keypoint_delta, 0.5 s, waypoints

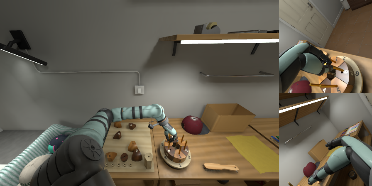R 419 462 -69, -24 2 97, 97 -6 25, 81, tips 13 -10 103, 18 89 104, 3 90 105. L 174 521 356, 3 100 -2, -87 4 50, 0, tips 13 -32 105, 18 -47 105, 4 -41 105. Base. Head 46 28. Camera 1538, -1 48 88, 100 1 0

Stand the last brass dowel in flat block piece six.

R500500500499500499499500500t500500500i500500500 L522501503501500501501500502t501496499i499503499m500500500 B500500500 E500500
